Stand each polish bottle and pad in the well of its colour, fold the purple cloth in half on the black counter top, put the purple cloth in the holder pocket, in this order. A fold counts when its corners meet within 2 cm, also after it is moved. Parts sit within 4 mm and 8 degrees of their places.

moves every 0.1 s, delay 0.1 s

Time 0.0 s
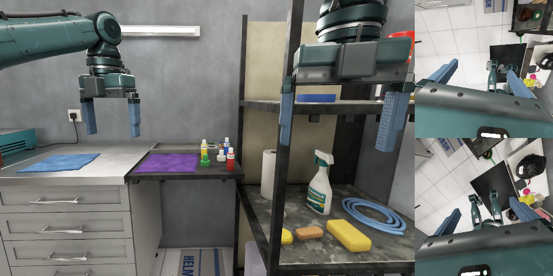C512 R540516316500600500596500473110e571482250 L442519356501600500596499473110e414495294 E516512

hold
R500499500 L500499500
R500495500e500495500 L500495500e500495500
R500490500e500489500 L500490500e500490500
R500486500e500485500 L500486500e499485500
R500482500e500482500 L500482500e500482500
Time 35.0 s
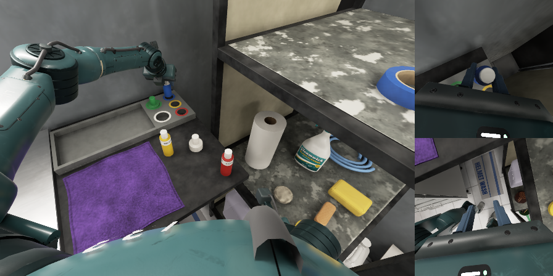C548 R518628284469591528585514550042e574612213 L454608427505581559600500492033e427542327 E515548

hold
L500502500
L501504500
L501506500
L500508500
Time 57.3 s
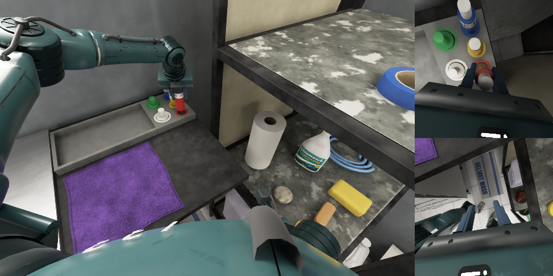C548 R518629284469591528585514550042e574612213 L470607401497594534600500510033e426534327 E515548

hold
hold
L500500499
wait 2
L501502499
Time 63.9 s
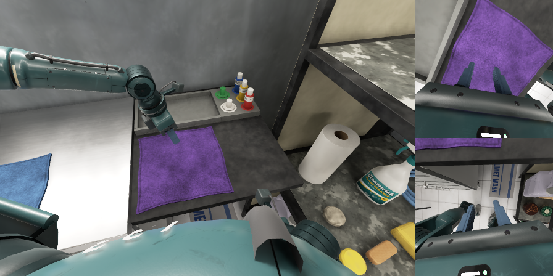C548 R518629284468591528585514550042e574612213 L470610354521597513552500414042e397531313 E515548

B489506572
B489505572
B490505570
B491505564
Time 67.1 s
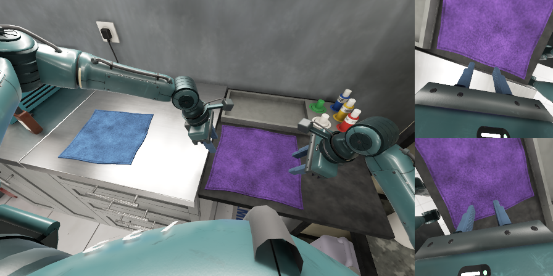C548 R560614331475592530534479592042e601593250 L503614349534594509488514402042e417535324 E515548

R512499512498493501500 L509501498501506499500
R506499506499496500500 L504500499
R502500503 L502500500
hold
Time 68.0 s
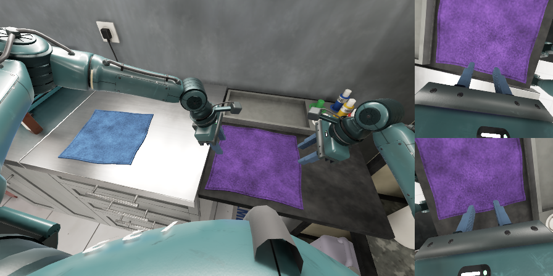C548 R566614337470593522522484596042e602589257 L508614348537593507479515403042e421536325 E515548

Re482514501
Re480514502
Re484510502
hold
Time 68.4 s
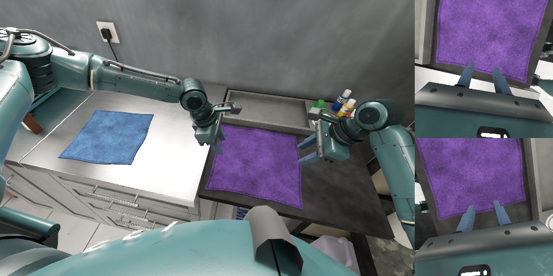C548 R566614337470593522522484596042e596593258 L508614348537593507479515403042e421536325 E515548

hold
R503513498495500501500 L500511504495501502500
R506525497489501502500 L500522508490501503500
R505530498489501503500 L501527508490501502500
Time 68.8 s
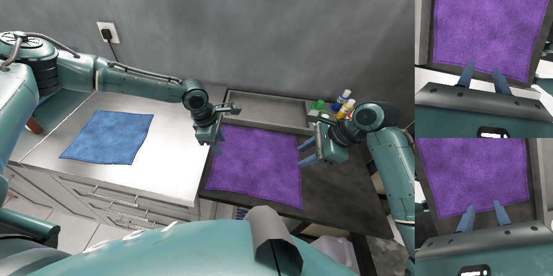C548 R567618337469594517522490597042e594595258 L508618350535594501478510403042e422538326 E515548

R504528498493500502500 L501526505492500501500e513517502
R502522498497500501500 L500520502496500501500
R501514499 L500513501
R500507500 L500507500
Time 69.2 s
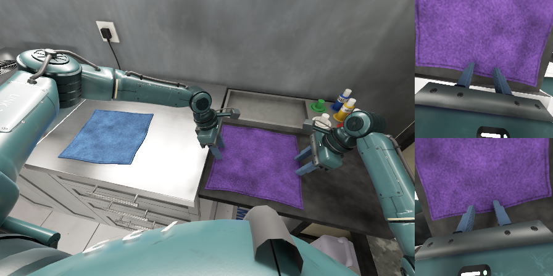C548 R568628336466594508523500597042e592595259 L509627351533594492477500403042e428545327 E515548

R500502500
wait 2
R500502500499500499490 L499503500500500500490
R500502501499500499490 L500503500500500501490
R500502502500500499490 L500503500500500501490
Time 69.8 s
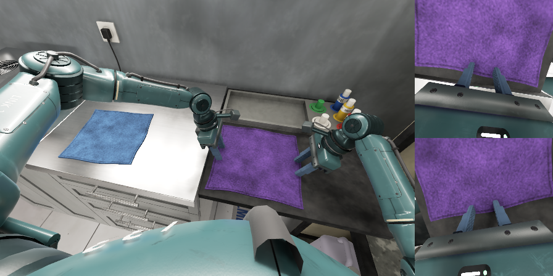C548 R568629336467594508523500597038e592595259 L509628352534594492477500403041e428546327 E515548

R500502501500500499490 L499503500500500501490
R501502501500500499490 L499503500500500501490
R501502501500500499490 L500503500500500502490
R501502501500500499490 L500503499500500502490
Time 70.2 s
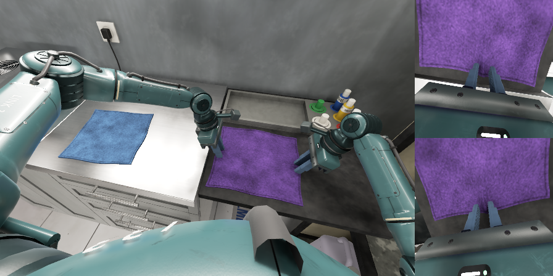C548 R568629336468595507522500597019e592595259 L509628352533594493477500403024e429545327 E515548

R500502501500500499493 L499503499500500501492
R500502501500500499495 L499503499500500501493
hold
hold
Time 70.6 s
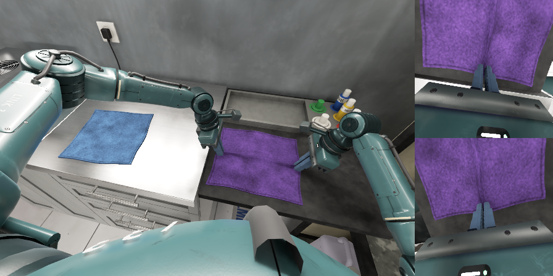C548 R569629336469595507522500597004e592595259 L509628352531595493477500403006e429545327 E515548

hold
hold
R500490497505500499490 L498491496505500499500
R499477493511500499500 L497478491510500497500
R497464489515500498500 L497464487514500495495
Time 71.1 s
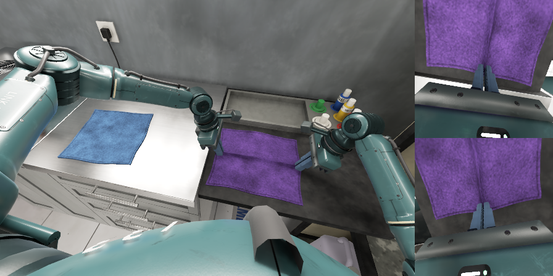C548 R568626334470595512522494597003e593595257 L508625350532595498477506403005e428543327 E515548

R496458486517499498500 L496458483516500494500e476467493
R496455482517499497500e508503476 L495455479516500494500
R495455478516499497500 L495455475515500495500
R494457476515499497500 L494457472514499496500
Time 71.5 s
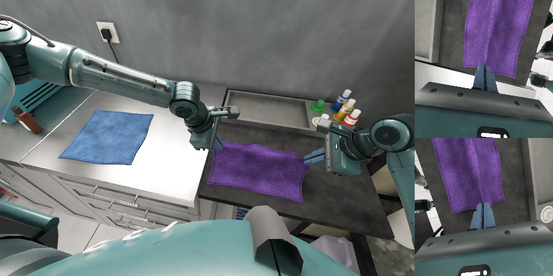C548 R567608328474590536521469593003e597597247 L506607342540590521479531407003e417531324 E515548

R494460476513499497500 L494460473513499497500
R495469481510499498500 L495469478510499498500
R497482489507499499500 L497482486507499499500
R500505503502499500500e497503497 L500505501501500500500
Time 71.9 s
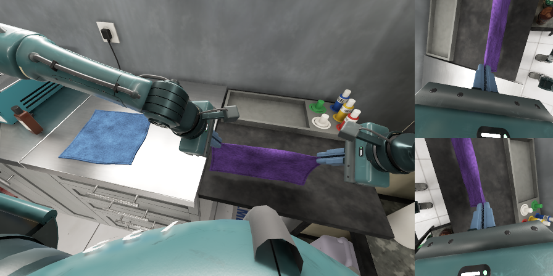C548 R565593319476583551518452586003e601597240 L504591332543583537482548414003e409524320 E515548

R504526517496500501500e493505502 L504526516496500501500
R506538527492500502500e491504509 L506539526492500501500
R507541531491500502500 L506543530491500502500
R508540534491500502500 L507540534491500502500
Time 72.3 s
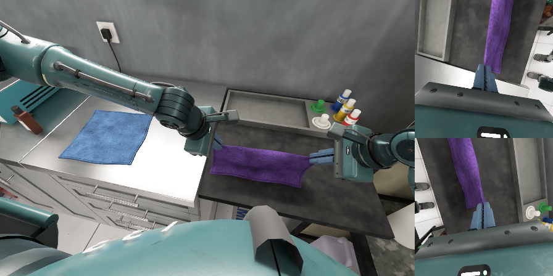C548 R566604326474586545519459589003e599598241 L506603339541586531481541411003e412528321 E515548

R509535538491500502500 L508534538491500502500
R510526544493501501500 L509526544493500501500
R511518547496501500500 L510519547496500501500e526513508
R510516541498500500500e494490521 L509517541e524513506
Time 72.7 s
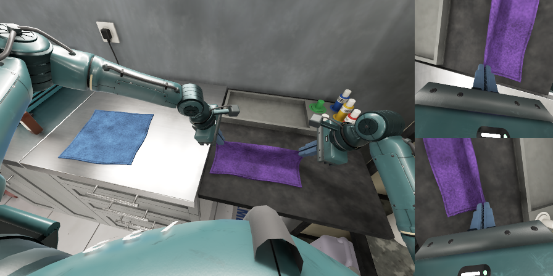C548 R570618344472590534520471594003e595596253 L509617357539590520480529406003e421535326 E515548

R508517532499500500500e489492525 L507517531
R505515522 L504516521500500500500
R502511514500500500514 L502512514500500500514
R502507506 L501506506
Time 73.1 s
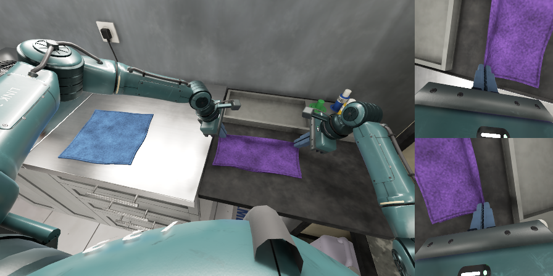C548 R573625356472590532519472594004e590592265 L512624369539590518480528406005e430541327 E515548

R501501501500500500533 L501500500500500500532
R500498498 L500498498
R499499498
R500504499 L499504499
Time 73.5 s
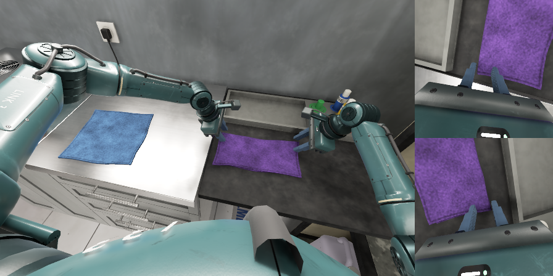C548 R573626357472590532519472594039e590592266 L512624370539590518480528406039e431543328 E515548

R500508500 L500508500
R500506502 L501506503
R501502504 L501503506
R501503506 L502504508
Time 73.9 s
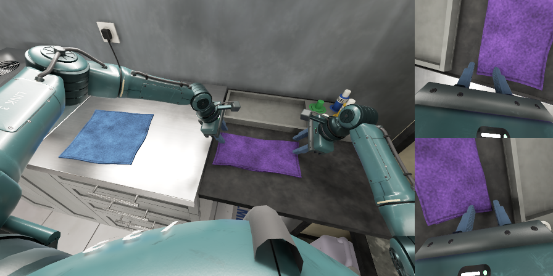C548 R573627357472590532519472594042e590592266 L512626370539590518480527406042e431544328 E515548

R501502507 L502503508
R501499505 L501500507
R501495504 L501497505
R501490502 L500491503
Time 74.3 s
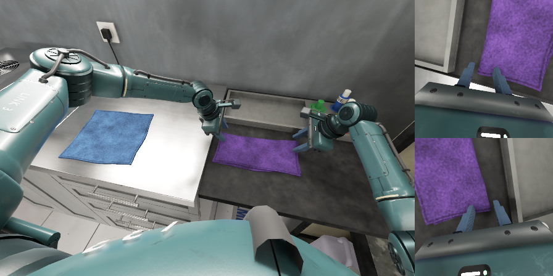C548 R573627359471590532519473594042e589591268 L513625372539590517480527406042e432545328 E515548

R500487501500501499500 L500487502500499501500
R500491501494502496500 L500490502497498506500
R500497503488502493500 L501497503493498511500
R500499504487502492500 L502499505492498514500
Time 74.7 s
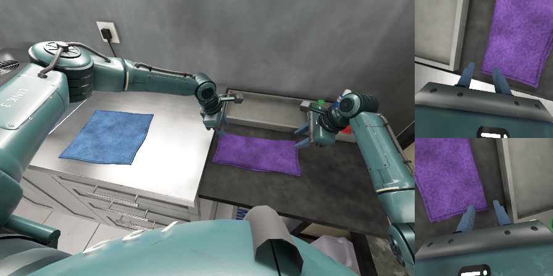C548 R573623360475592529520476595042e589588270 L513621373535592516480524405042e434542328 E515548

R500499503487502492500 L501499504492498513500
R501499501490501494500 L501498502494499510500e526497499
R501499501494501496500 L500500501496500506500
L500500501498500503500
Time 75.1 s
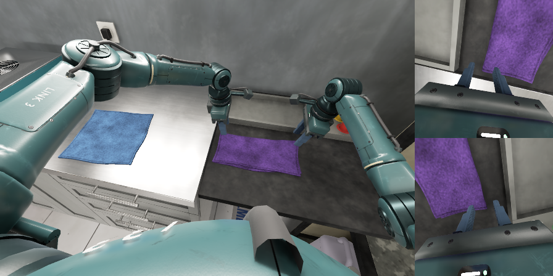C548 R574622361487598511521492598042e585580280 L513621374517599505479508403042e447542329 E515548

hold
hold
R493502489500499503470
R487505478501499505500
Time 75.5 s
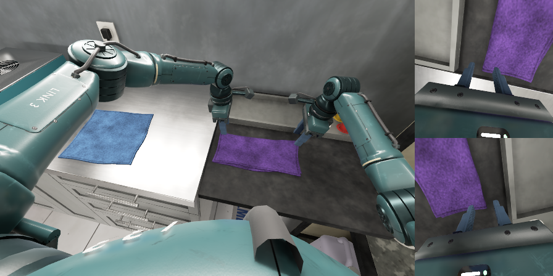C548 R573622360487599510521493598042e585579281 L513621374515599503479507402042e449542329 E515548

R487511475502500506500
R488514478501500506500
R492515486500499504500
R496513495500499502500
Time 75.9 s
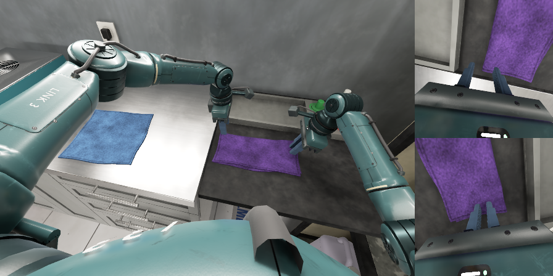C548 R568626351480597512521493598013e587588272 L513621375515599504479507402042e449542329 E515548

R499507499
hold
R500503500
L500500500
hold
R502502504
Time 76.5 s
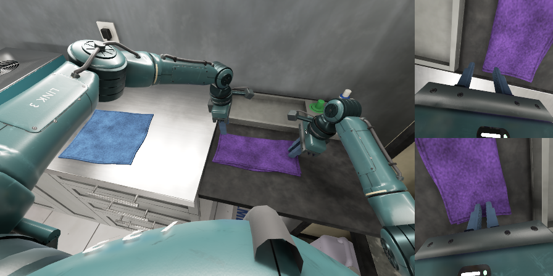C548 R568629350478597512520493598012e587590270 L513621375515599504479507402042e449542329 E515548

R504501508
R505494509500500499500
R505486509500500498500
R507484514500501496500
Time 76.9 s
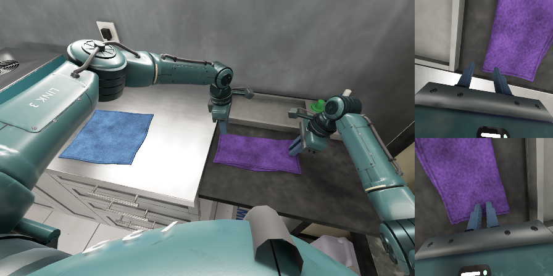C548 R569628352478597511520493598012e587588272 L513621374515599504479507402042e449542329 E515548

R510487519499501494530
R510493517499500494500
R508496512499500495500
R505498507
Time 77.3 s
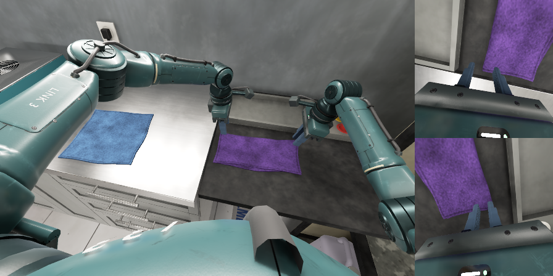C548 R572623359485598510520493598023e585581279 L513621374515599504479507402042e449542329 E515548

hold
R500500501
hold
hold
R500506502494499500494 L500505499495499503494
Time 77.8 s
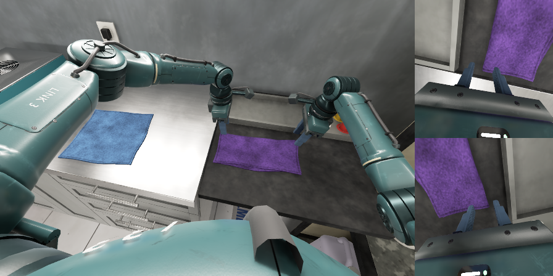C548 R574622361488599510520493598042e585579281 L513621374515599504479507402042e449542329 E515548

R500512504489498500500 L500511498491498505500
R499515505489498500500 L501515497491498504500
R499515503492499499500 L500515497492498503500
R500512500496499499500 L500513498
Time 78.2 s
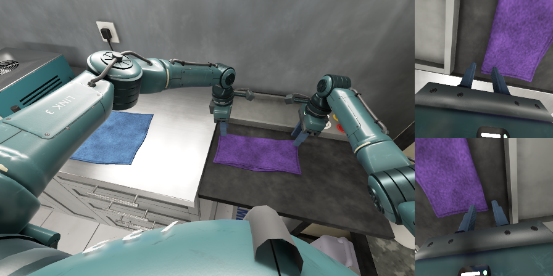C548 R573627362487599497518505598036e578571288 L513625374510599494481496402036e456547327 E515548

R501510499 L500510499
hold
hold
hold
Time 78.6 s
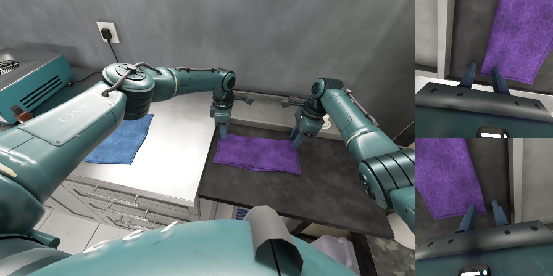C548 R573630363488599494517508598036e575568292 L513628373509599490482492402036e460550326 E515548

R500503498500501500491 L500503498500500500491
R500502496500501500483 L499503496500500500483
R500502495501500500500 L499502495501500500500
R500502497503500500490 L499502498503500500491
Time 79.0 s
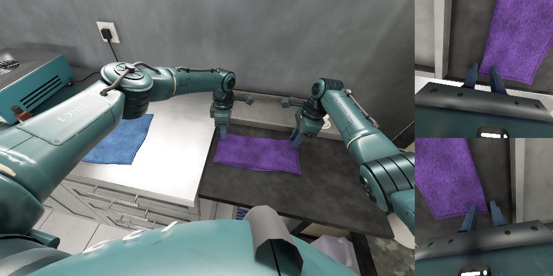C548 R573630362488599493518509598029e576570291 L513628373509599489482491402027e459550327 E515548

R500502497509500498500 L499502498509500499500
R500501497515500497495 L499502496515500497495e472482506
R500500496516500497500 L498502495515500496500e477480505
R500501497514500498495 L498502496513501497495e485484503
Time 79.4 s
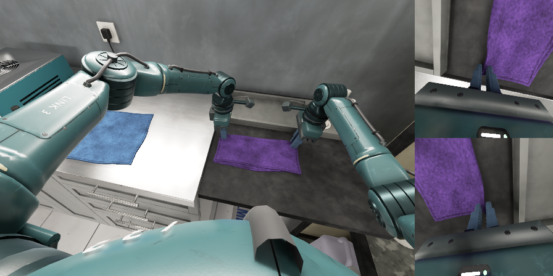C548 R573630360490599503517499598011e582580282 L513628371510600499483501402011e451545328 E515548

R500502496509500499495 L498503495509501498495
R500502495505500499500 L498503495506500499500
R500502496503501499500
L498504497501500500500
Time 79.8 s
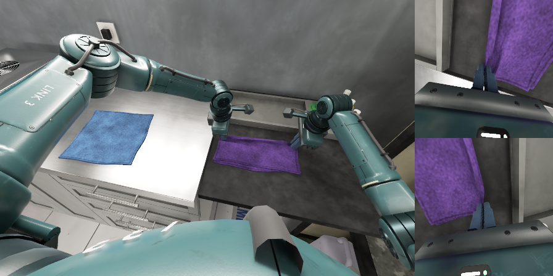C548 R573630359493597522517480596004e587587273 L513628370514597519483521404004e446539329 E515548

R500503498500500500490 L498504497500500500490
hold
hold
R501493501501501500500 L499494501500500500500
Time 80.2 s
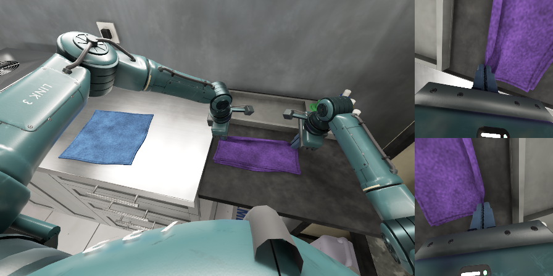C548 R573630359494597524517478596003e587588272 L513628370515597520483522404003e445539329 E515548

R501482504503501499500 L499484506502501500500
R500471512505501499500 L499472516506502499500
R498467520508502499500 L498466525509502499500
R496472525509503498500 L496472531509502498500e496487500
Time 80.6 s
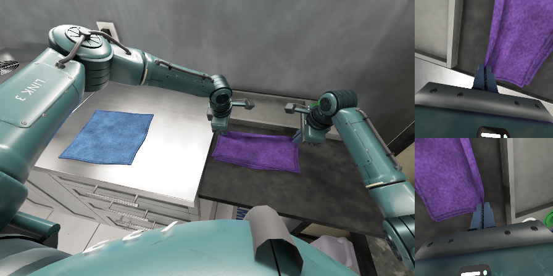C548 R573624360494596527518475595003e588586274 L513623372515596522482525405003e444536329 E515548

R494481527508503498500 L495482532508502498500e498494500
R495488522506502498500 L496489526506502499500e500498500
R497492515504501499500 L497493517504501499500
R499496507 L499496508
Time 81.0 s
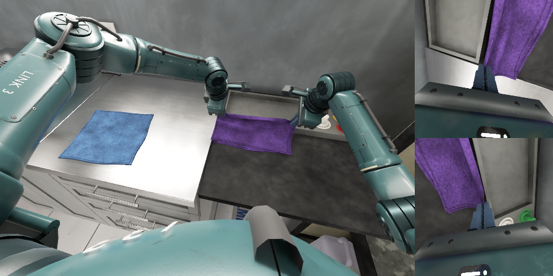C548 R570613372498592539521463590003e585582279 L510612386518592534479537410003e442532329 E515548

hold
L500500500
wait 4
R501501500
hold
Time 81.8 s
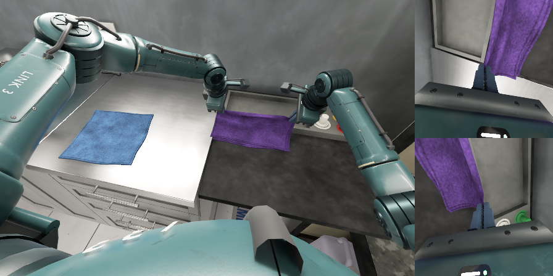C548 R570612374498592540521461590003e584581280 L510611388519592535480539410003e442532329 E515548

hold
hold
B502498500
B507492502
R501500500 B515484505
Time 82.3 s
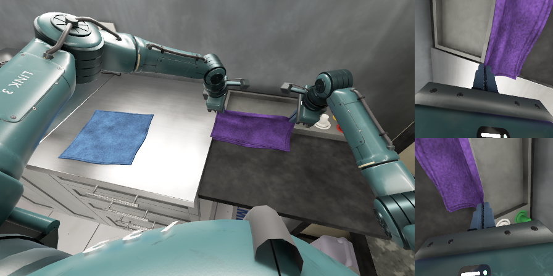C548 R570612374498592540521461590003e584581280 L510611388519592535480539410003e442532329 E515548

B522477507
B526472508
B528470508
B527471508
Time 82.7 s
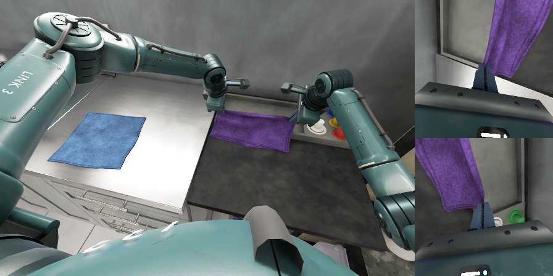C548 R570612374498592540521461590003e584581280 L510611388519592535480539410003e442532329 E515548

B524474508
B519480506
R499499500501500499500 B512487504
R499499499 B505495502
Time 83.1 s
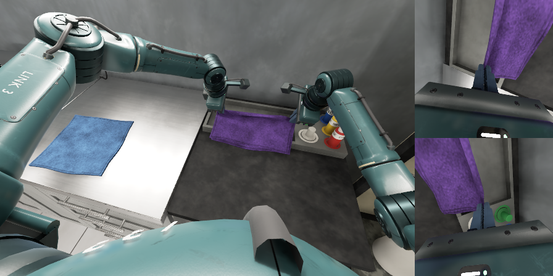C548 R570613374498592540521461590003e583581280 L510611388519592535479539410003e442532329 E515548

hold
hold
hold
hold
